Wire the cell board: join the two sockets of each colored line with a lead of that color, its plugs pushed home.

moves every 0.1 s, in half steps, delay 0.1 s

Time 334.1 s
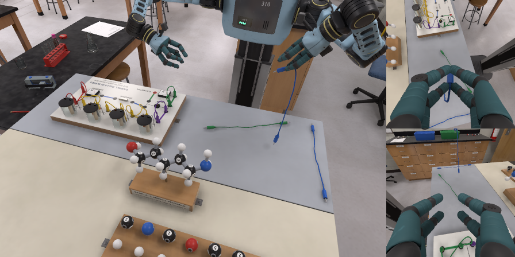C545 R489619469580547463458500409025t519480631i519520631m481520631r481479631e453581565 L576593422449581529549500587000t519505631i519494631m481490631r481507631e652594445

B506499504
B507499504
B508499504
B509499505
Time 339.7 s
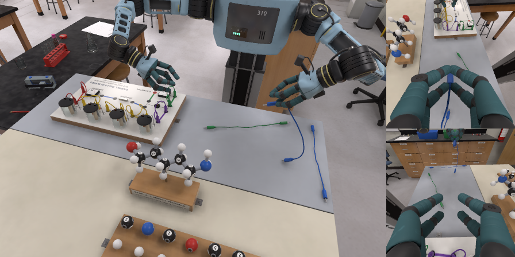C545 R482623434584547473469500405025t519480631i519520631m481520631r481479631e439581525 L567614401434569528539500592000t519505631i519494631m481490631r481507631e655604434

R480518507 L400588544506498515500
R479518508 L399586545506498515500
R479518508 L397586546505498514500
R477518509 L400588546503500515500
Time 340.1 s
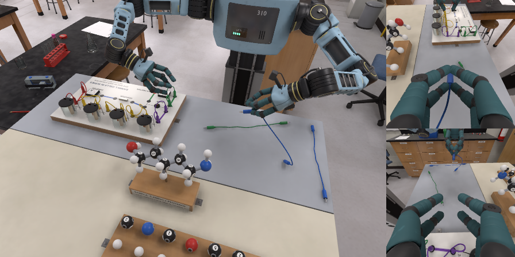C545 R479626435584547473469500405025t519480631i519520631m481520631r481479631e439582525 L551628408428562531539499592000t519505631i519494631m481490631r481507631e650613435

R477518509 L400592546503500515500
R480518510 L402594545504500512500
R482516509 L403594544504500512500
R488512507 L405594543504498512500
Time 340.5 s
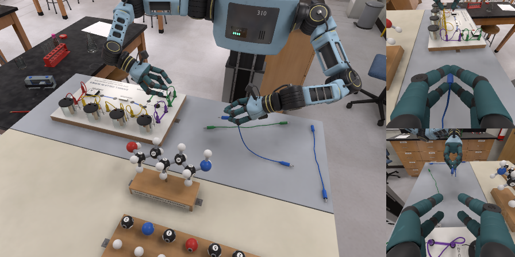C545 R475629436584547473469500405025t519480631i519520631m481520631r481479631e439583525 L534642415424556533539500592000t519505631i519494631m481490631r481507631e642622437

R491508504 L405592543503498510500
L405582543502498509500
R500500503 L406568542
L411550541501500504500
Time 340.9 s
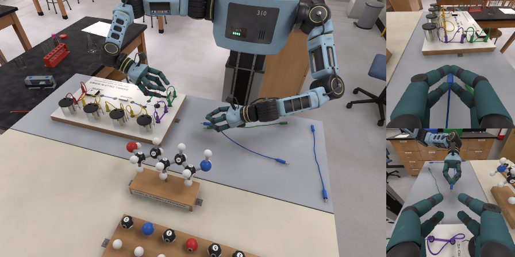C545 R473630437584547473469500405025t519480631i519520631m481520631r481479631e439583525 L519656421421551533539500592000t519505631i519494631m481490631r481507631e631630440

L418536538
L434522531
L452514523
L472508513
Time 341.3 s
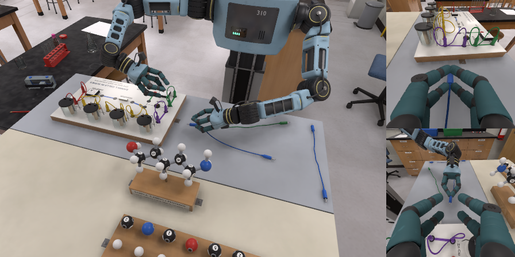C545 R473630437584547473469500405025t519480631i519520631m481520631r481479631e439583525 L506662427420550534539499592000t519505631i519494631m481490631r481507631e620633442

hold
hold
L500498503
hold
hold
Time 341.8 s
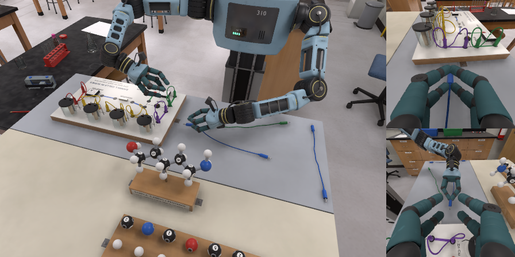C545 R473630437584547473469500405025t519480631i519520631m481520631r481479631e439583525 L503663428420550534539500592000t519505631i519494631m481490631r481507631e617633442

hold
L509496506495506494500
L514494512491516484500
L524490522482530469500
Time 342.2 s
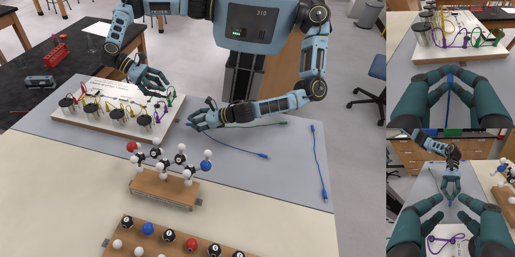C545 R473630437584547473469500405025t519480631i519520631m481520631r481479631e439583525 L504663428421552534540500592000t519505631i519494631m481490631r481507631e617633442

L532488533474544455500
R510500497 L541484542462554446500
R524504492499498498500 L550486548455562442500
R555512480498498497500 L558488552448566444500
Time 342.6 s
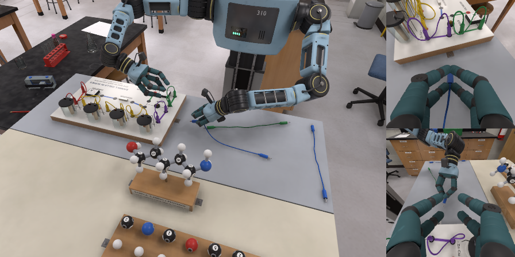C545 R474630437584547473469500405025t519480631i519520631m481520631r481479631e439583525 L509662434445573541560501580000t519505631i519494631m481490631r481507631e613626436

R588520468e501514464 L566492556445570449500e465450479
R620526454498500494500e504528452 L574498560441572454500e465446479
R643532444498500494500e509544441 L581502562439574461500
R657534439497502492500e515560427 L587506560437576469500
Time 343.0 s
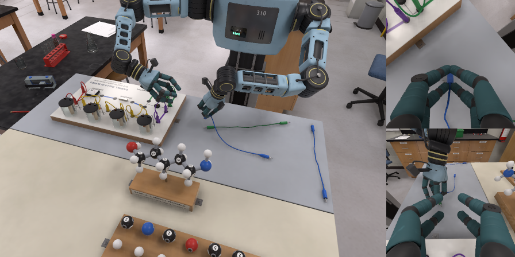C545 R487634431585545474471500404025t519480631i519520631m481520631r481479631e439585520 L519661442481594529586502551000t519505631i519494631m481490631r481507631e607617431

R660536437496502491500e522568422 L592506554438580476500
R663536437496502491500e532582419 L600506541439582485500
R664536436496502491500e544590415 L607506528444586492500
R664536436496502491500 L612504514452586498500
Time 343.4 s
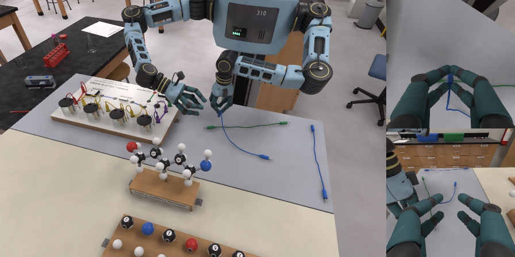C545 R512640421587541474471500404024t519480631i519520631m481520631r481479631e442595508 L534663449498600498599502510000t519505631i519494631m481490631r481507631e607610428

R664536436496502491500 L609504507460582502500
R663536435496502491500 L591502502468568504500
R663536435496502491500 L568502502478550504500e562468489
R661538436497502492500e599550402 L541500502487530502500e537474493
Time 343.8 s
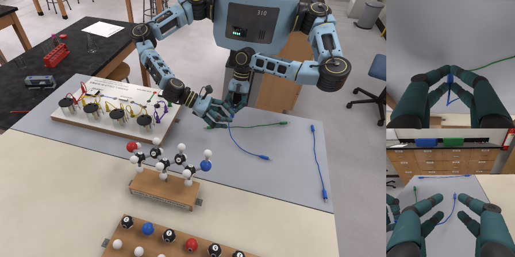C545 R537646410589536473471500404024t519480631i519520631m481520631r481479631e452607493 L549663449492597477595501468000t519505631i519494631m481490631r481507631e619604424

R658540438497502492500e610546409
R637548446e610546427
R612558457496502495500e605548447
R576570471e591556475
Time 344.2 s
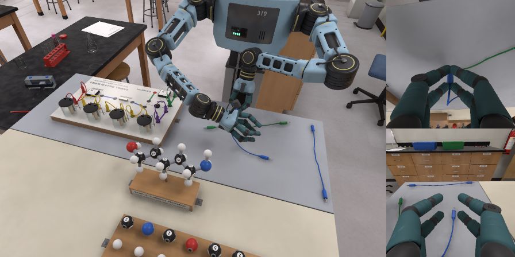C545 R561653401591532473471500404024t519480631i519520631m481520631r481479631e468615479 L553663449488596474591500460000t519505631i519494631m481490631r481507631e623601423

R545576487e574556493
R521570495
R507554500
R501534502
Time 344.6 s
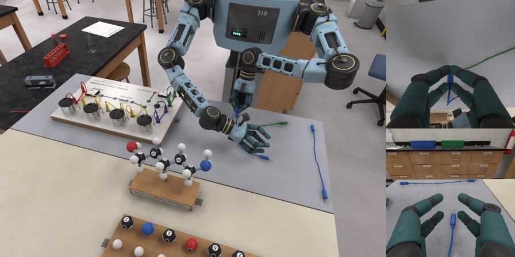C545 R568664398591530472471500404024t519480631i519520631m481520631r481479631e480623476 L553663449489596474591500460000t519505631i519494631m481490631r481507631e623601423

hold
hold
hold
hold
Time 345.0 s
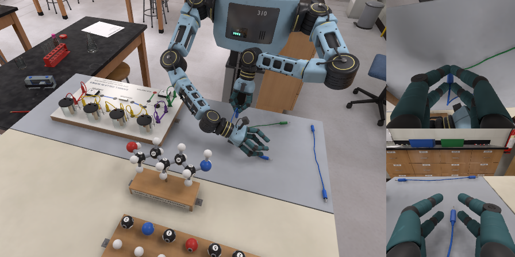C545 R568667398591531472470499404024t519480631i519520631m481520631r481479631e483625477 L553663449489596474591500460000t519505631i519494631m481490631r481507631e623601423

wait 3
R498498501 L500500500
hold
hold
R500498500
hold
hold
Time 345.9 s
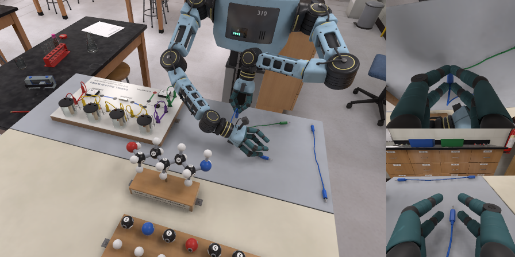C545 R568667397591531472470499405024t519480631i519520631m481520631r481479631e483625477 L553663449489596474591500460000t519505631i519494631m481490631r481507631e623601423

hold
R500508503500504500500t500505500i500494500m500494500r500505500
R498520501500510500500
R497532502500512500500t500505500r500505500
R496538501500512500500t500503499i500496499m500496499r500504499
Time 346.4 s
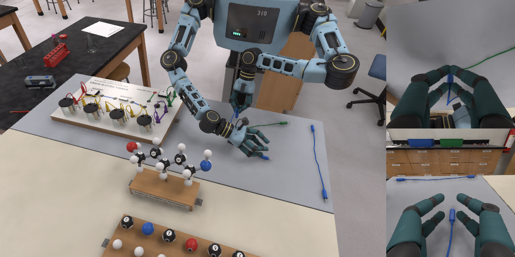C545 R568668397590531470469500405018t519483631i519517631m481517631r481482631e483626477 L553663449489596474591500460000t519505631i519494631m481490631r481507631e623601423

R498536501t500507497i500490496m500490496r500510496
R500528500t500501500i500500499m500499500r500501500
Rt500499501i500502501m500502501
hold
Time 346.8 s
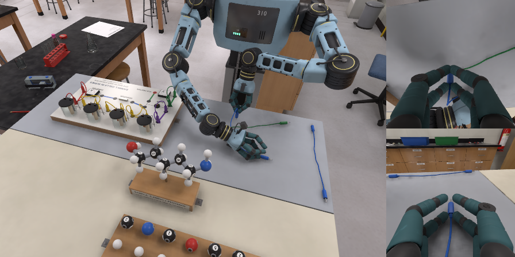C545 R568674397589531466464500407005t519489630i519510629m481510629r481489629e485629479 L553663449489596474591500460000t519505631i519494631m481490631r481507631e623601423

R500502503
Rt500505500i500496500m500495500r500504500
Ri500495500m500495500
Rt500505500i500495500m500495500
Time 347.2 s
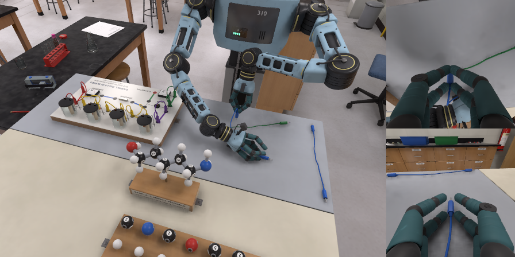C545 R568675397589531465464500407011t519487631i519514631m481513631r481487631e486630479 L553663449489596474591500460000t519505631i519494631m481490631r481507631e623601423

Rt500505500i500495500m500494500r500504500
Rt500505500i500495500m500494500r500504501
Rt500503500i500497500m500498499r500501500
Rt500502498i500495497m500493496r500505497
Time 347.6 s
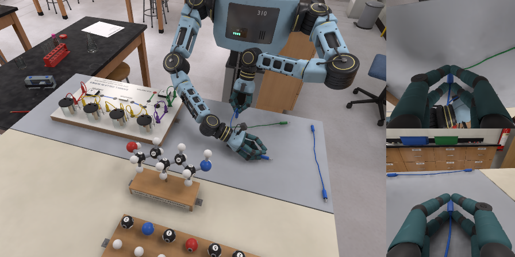C545 R568675397589531465464500407000t519493631i519508631m481509632r481490631e486630479 L553663449489596474591500460000t519505631i519494631m481490631r481507631e623601423

Rt500509496i500486494m500484493r500514494
Rt500513494i500480490m500478489r500521490
Rt500513494i500481490m500478489r500521490
Ri500481490
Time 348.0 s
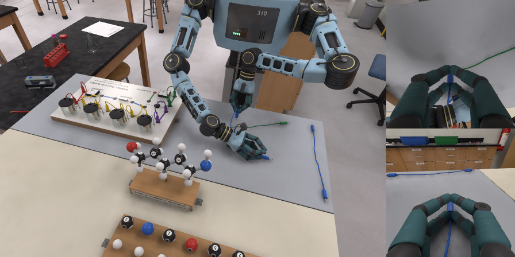C545 R568675397589531465464500407000t519495631i519506631m481508631r481491631e486630479 L553663449489596474591500460000t519505631i519494631m481490631r481507631e623601423

hold
hold
R500490503
R498478504
R490456507 L504498499
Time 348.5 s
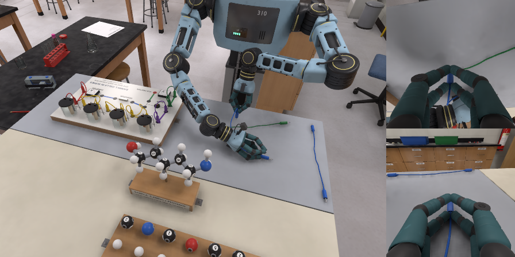C545 R568674397589531465464500407000t519495631i519506631m481508631r481491631e485630479 L553663449489596474591500460000t519505631i519494631m481490631r481507631e623601423

R475432513 L508496497
R449410525e415452513 L517494490
R424392536e395438525 L523492483500498500500
R407382546e385428540 L528490477
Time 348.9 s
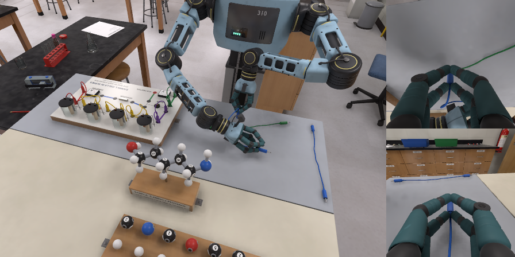C545 R563664399588531465463499407000t519495631i519506631m481508631r481491631e477625480 L554663448488596475591500460000t519505631i519494631m481490631r481507631e625601423

R398374553500496497500e389426552 L528490474499496498500
R394368555500492497500 L521492472
R397364559500484497500 L511494472500494500500
R402364560500474500500 L502496469500494500500
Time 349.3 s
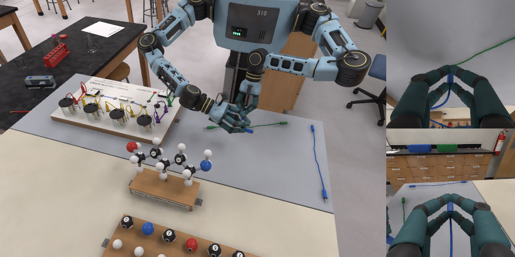C545 R546644406589531466465500407000t519495631i519506631m481508631r481491631e459614487 L558662444489596474592500461000t519505631i519494631m481490631r481507631e631598424

R411370558500462500500 L492498466498492501500
R423384557500444500500e482450499 L489498461498490501500
R432400553500426503500e507456465 L488498457498488501500
R443424547499412508500e534458428 L485494456498486501500
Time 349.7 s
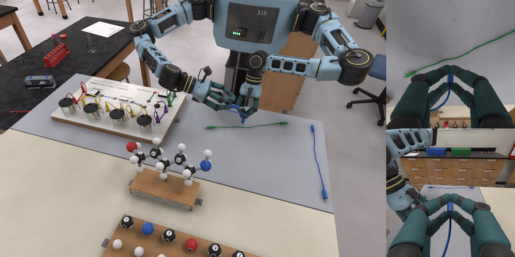C545 R533625416594532486485500401000t519495631i519506631m481508631r481491631e450604494 L557661438490596474594500465000t519505631i519494631m481490631r481507631e633597424

R451444541498402514500 L483492460497486500500
R459466535494400522500 L480486470497484500500
R463480530488402531500 L476482478498484501500
R465488523480408540500 L475474486498482501500
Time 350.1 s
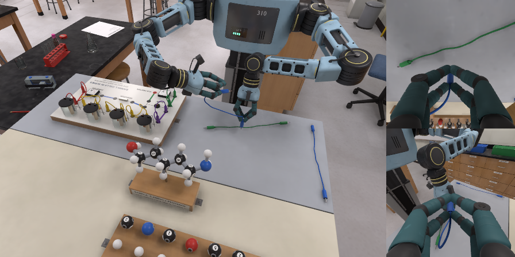C545 R524617423586539531534499406000t519495631i519506631m481508631r481491631e456598482 L554660431493596472596500473000t519505631i519494631m481490631r481507631e631597423

R465492520469414545500 L475466493498482501500
R463494517460418550500e556430451 L474458499498482501500
R462496516450422550500e533412473 L475454503498482501500
R459500512441428548500e508404497 L479448505498482501500
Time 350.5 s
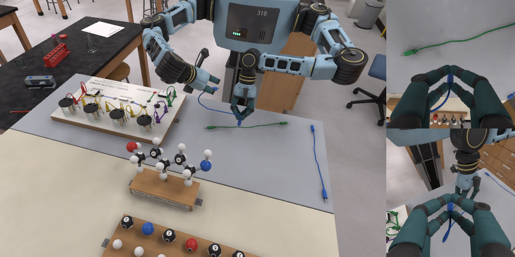C545 R518617426553564555573498432000t519495631i519506631m481508631r481491631e467589471 L550655430495596471599500483000t519505631i519494631m481490631r481507631e626595422

R463506510433432544500e484416519 L485444506500482500500
R465516506427436539500e466438535 L495434504499480498500
R470522503422440533500 L504426502497480500500e489450496
R473528497417442526500 L511422502497480500500e496440495
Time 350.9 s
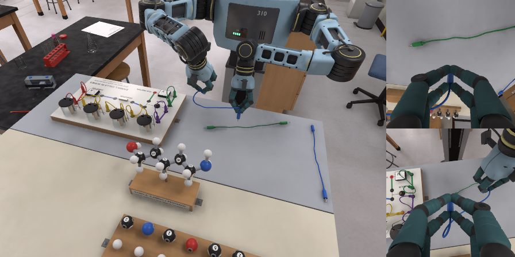C545 R511619427516591539593499463000t519495631i519506631m481508631r481491631e466576472 L548646430498595470600500493000t519505631i519494631m481490631r481507631e621592422

R475532493415446520500 L516418501497480500500e503432498
R476532491415448513500e429516575 L518420501500480500500e505430504
R477532489420450506500 L517424503500482500500e505436504
R482526493434460501500 L514438502500484500500e504448505
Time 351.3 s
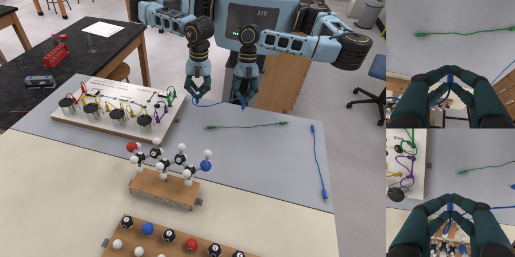C545 R506625424500600496600499493000t519495631i519506631m481508631r481491631e456573482 L550633430501595469600500504000t519505631i519494631m481490631r481507631e621582421

R486518495450470500500 L510452500e504460505
R493510498470482500500 L507472500499492498500
hold
R501500502494496499500
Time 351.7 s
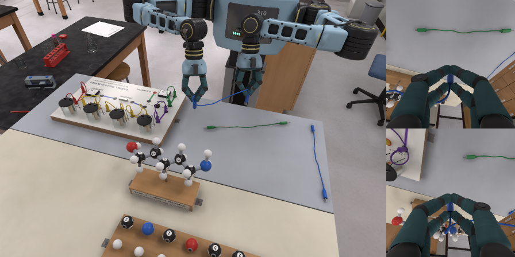C545 R504628423503595470600500510000t519495631i519506631m481508631r481491631e448577492 L552626430503595469599500510000t519505631i519494631m481490631r481507631e622575422

L503498500500500500500
hold
hold
hold
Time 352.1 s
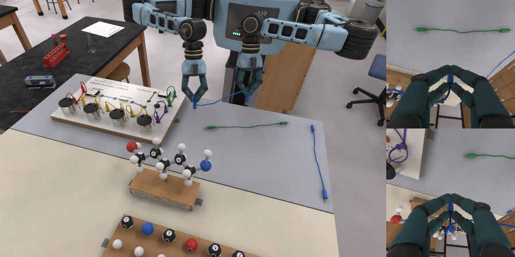C545 R504628423504595469599500511000t519495631i519506631m481508631r481491631e447578494 L552626430504595469599500510000t519505631i519494631m481490631r481507631e622574422

hold
R503500500
hold
R504500502
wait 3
B500499499
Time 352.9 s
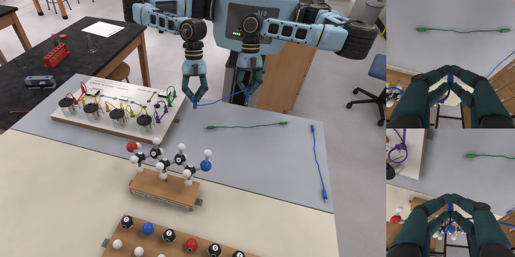C545 R504628423504595469599500511000t519495631i519506631m481508631r481491631e448578493 L552626430504595469599500510000t519505631i519494631m481490631r481507631e622574422

B500494491
B500484477
B499473461
B498463447
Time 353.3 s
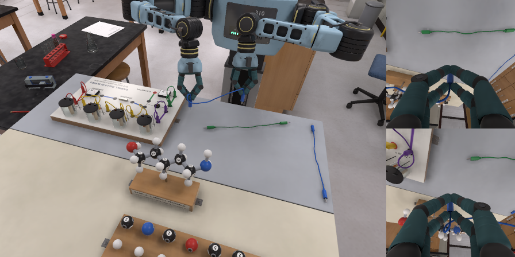C545 R497628426501595469600500506000t519495631i519506631m481508631r481491631e444578498 L545626432501595469600500506000t519505631i519494631m481490631r481507631e616574421

B497456437
B496452432
B496452431
B496455434
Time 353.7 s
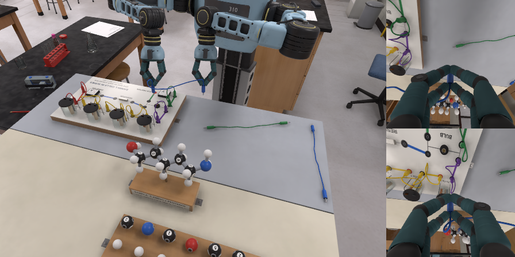C545 R460629451497595469599499487000t519495631i519506631m481508631r481491631e425578528 L508626447497595469599499487000t519505631i519494631m481490631r481507631e580574422

B497461442
B498469454
B499479469
B499490485
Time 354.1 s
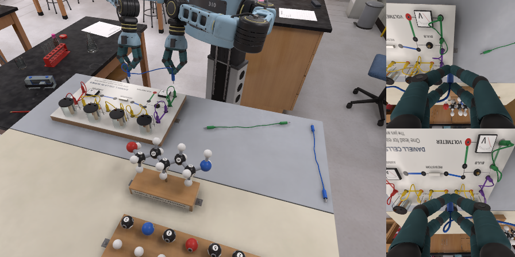C545 R435628476492595470596499472000t519495631i519506631m481508631r481491631e412578560 L482626464492595470596499471000t519505631i519494631m481490631r481507631e547574428

hold
hold
hold
hold
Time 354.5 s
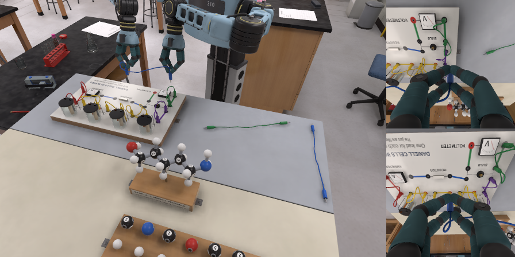C545 R435628477491595470595500470000t519495631i519506631m481508631r481491631e411578564 L482626465491595471595500470000t519505631i519494631m481490631r481507631e543574430

hold
hold
hold
hold
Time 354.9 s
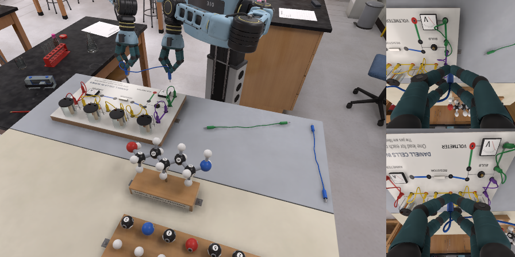C545 R434628478491595470595499470000t519495631i519506631m481508631r481491631e411578565 L481626465491595470595499470000t519505631i519494631m481490631r481507631e542574430

hold
hold
hold
R501518502 L490510503
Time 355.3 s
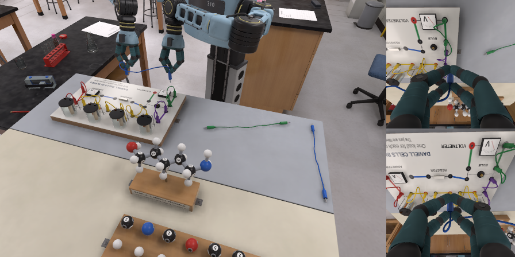C545 R434628477491595470595500470000t519495631i519506631m481508631r481491631e411578565 L481626465491595470595500470000t519505631i519494631m481490631r481507631e542574430

R502540499 L481522504
R500578497 L469532505
R498608497 L466534505
R499622498 L474526505
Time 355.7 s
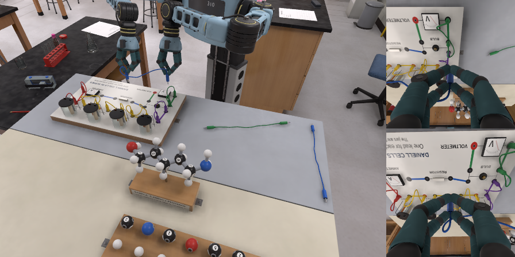C545 R434636477491595470595500470000t519495631i519506631m481508631r481491631e410580564 L478629466491595470595499470000t519505631i519494631m481490631r481507631e540575431

R500618500 L485516503
R501594502e503534488
R504564502
R504536502
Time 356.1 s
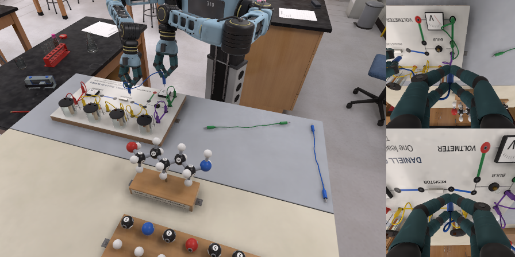C545 R433654477491595470595500470000t519495631i519506631m481508631r481491631e410588563 L475632466491595470595499470000t519505631i519494631m481490631r481507631e537577432

hold
hold
hold
hold
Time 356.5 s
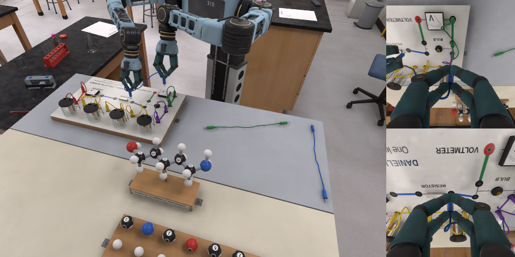C545 R434657477491595470595500470000t519495631i519506631m481508631r481491631e411589563 L475632466491595470595500470000t519505631i519494631m481490631r481507631e537577432

R500498500501500502500
hold
hold
R503498500 L504498502
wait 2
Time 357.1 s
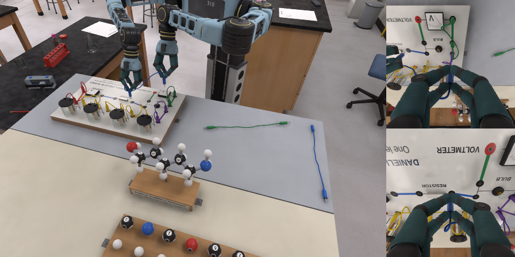C545 R433657477490595471595500470000t519495631i519506631m481508631r481491631e411589562 L475632466491595470595500470000t519505631i519494631m481490631r481507631e537577432

hold
R504506499500500497500
R506514498502500496500
R506518498
R506516498
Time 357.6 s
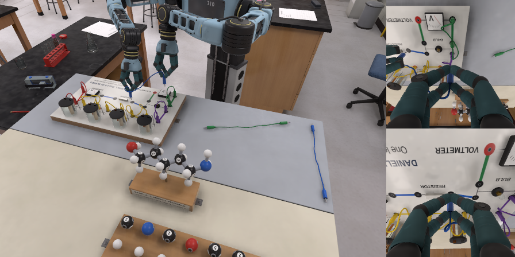C545 R434658476492595471595499470000t519495631i519506631m481508631r481491631e411589562 L475632466491595470595500470000t519505631i519494631m481490631r481507631e537577432

R504512499
R503510500
R503510500
R501512502
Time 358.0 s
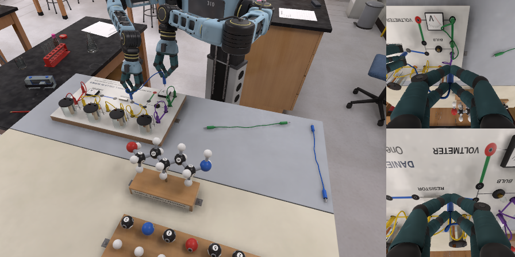C545 R434660476492596472595499470000t519495631i519506631m481508631r481491631e411590561 L475632466491595470595500470000t519505631i519494631m481490631r481507631e537577432

R501516502
R501518502
R503520500
R504524502
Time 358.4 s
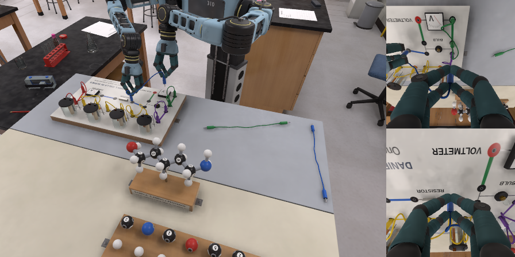C545 R434663476492596471595499470000t519495631i519506631m481508631r481491631e411591561 L475632466491595470595500470000t519505631i519494631m481490631r481507631e537577432

R503526500
R501524502
R500524503
R501522502
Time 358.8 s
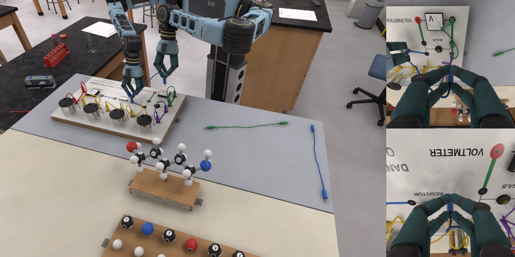C545 R434665476492595471596499470000t519495631i519506631m481508631r481491631e411593561 L475632466491595470595500470000t519505631i519494631m481490631r481507631e537577432

hold
R501518502
hold
hold
R501514502t500510495i500484491m500482491r500518492
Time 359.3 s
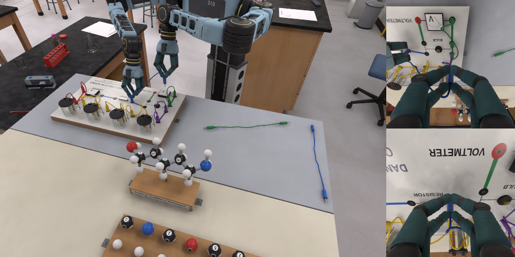C545 R434666476492595470595499470000t519495631i519506631m481507631r481491631e411593561 L475632466491595470595500470000t519505631i519494631m481490631r481507631e537577432

R501510502t500501498i500495496m500493496r500507496
R501504502t500491500i500507499m500506499r500495499
R501500502t500487500i500512500m500511500r500491500
R501496502t500489501i500511501m500512501r500490501
R501492502m500511501r500491502
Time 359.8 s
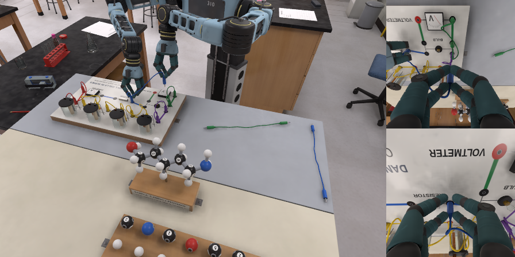C545 R434666476492595471595499470011t519486631i519513630m481513630r481486630e411593561 L475632466491595470595500470000t519505631i519494631m481490631r481507631e537577432

R504488505m500504501r500496501
R506482511m500501500r500500501
R509470518m500498500r500501500
R509452528 L497500500
